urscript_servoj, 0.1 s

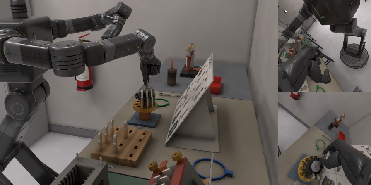R joints 88 31 -86 79 107 -60 -33, 534 -58 1072, 1 2 -100, 24 97 2, 4, tips 18 33 124, 17 59 126, 6 45 63, -10 43 56, -22 42 50. L joints 91 54 -75 108 129 -89 -62, 339 171 1152, 0 0 -100, 51 86 0, 30, tips 16 -16 107, 16 -78 108, 6 -43 74, -10 -40 66, -21 -39 59. Torso joints 376. Base. Camera 554 -1136 1430, -5 93 -36, 100 5 -1
servoj([1.5437, 0.5474, -1.4929, 1.3799, 1.8732, -1.0472, -0.5818]) # right
rq_move(244) # right
set_thumb([0.018, 0.033, 0.124]) # right
set_index([0.017, 0.059, 0.126]) # right
set_middle([0.006, 0.045, 0.063]) # right
set_ring([-0.010, 0.043, 0.056]) # right
set_little([-0.022, 0.042, 0.050]) # right
servoj([1.5949, 0.9491, -1.3065, 1.8846, 2.2555, -1.5449, -1.0869]) # left
rq_move(177) # left
set_thumb([0.016, -0.016, 0.107]) # left
set_index([0.016, -0.078, 0.108]) # left
set_middle([0.006, -0.043, 0.074]) # left
set_ring([-0.010, -0.040, 0.066]) # left
set_little([-0.021, -0.039, 0.059]) # left
set_torso([0.376])
set_base([0.000, 0.000, 0.0000])

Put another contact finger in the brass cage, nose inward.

servoj([1.5259, 0.5504, -1.5046, 1.3839, 1.8661, -1.0242, -0.5897]) # right
rq_move(255) # right
set_thumb([0.019, 0.048, 0.119]) # right
set_index([0.019, 0.044, 0.121]) # right
set_ring([-0.010, 0.044, 0.056]) # right
servoj([1.5946, 0.9494, -1.3065, 1.8856, 2.2553, -1.5443, -1.0866]) # left
rq_move(176) # left
set_middle([0.006, -0.043, 0.073]) # left
set_little([-0.021, -0.039, 0.060]) # left
set_base([0.000, 0.000, -0.0001])
